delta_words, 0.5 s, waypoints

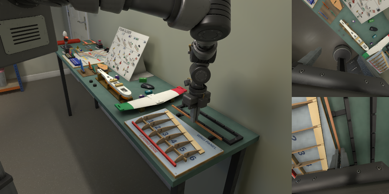R 204 503 763, 0 100 0, 85 0 52, 5. L -341 95 1204, 0 100 0, 88 0 -47, 110. Base. Camera 548, 0 46 89, 100 0 0

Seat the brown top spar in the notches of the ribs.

R left 74 up 28 near 45 close 5 L left 1 B500500500
